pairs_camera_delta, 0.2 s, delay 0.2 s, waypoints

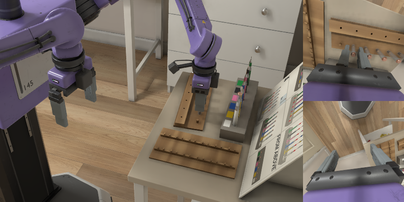R -174 16 969, 1 78 63, 52 -54 66, 94. L 151 8 1277, 1 78 63, 25 -61 75, 26. Base. Camera 856, -1 -78 -63

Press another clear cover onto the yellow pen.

R: position x=+0 y=+1 z=+0 | L: position x=+0 y=+0 z=+0 rotation rx=-0.5 ry=+0.0 rz=+0.0 grip=-26 | base forward=+1 left=+0 turn_left=+0.1
